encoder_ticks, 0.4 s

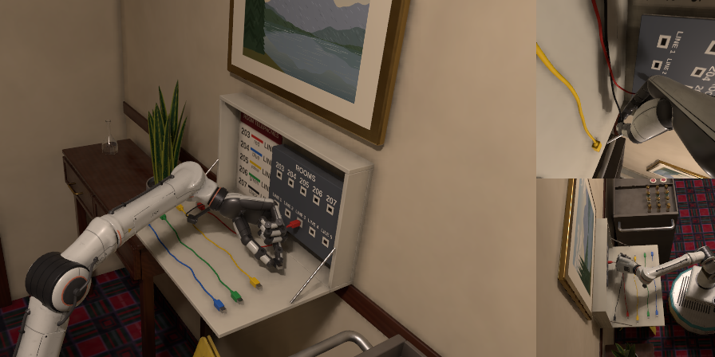R joints -42 16 69 -88 89 -19, 661 213 48, 29 -80 -52, 94 34 0, 1, tips 20 47 177, 23 78 178, 9 62 100, -14 57 90, -30 56 80. Torso joints 189. Base. Camera 298 -845 821, 27 86 -44, 96 -26 7
1573,2234,2830,1042,3057,1832,1,20,47,177,23,78,178,9,62,100,-14,57,90,-30,56,80,189,0,0,2048

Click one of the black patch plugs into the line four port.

1573,2233,2827,1044,3056,1827,0,23,63,172,26,63,172,9,62,93,-14,58,83,-30,58,75,189,0,0,2048
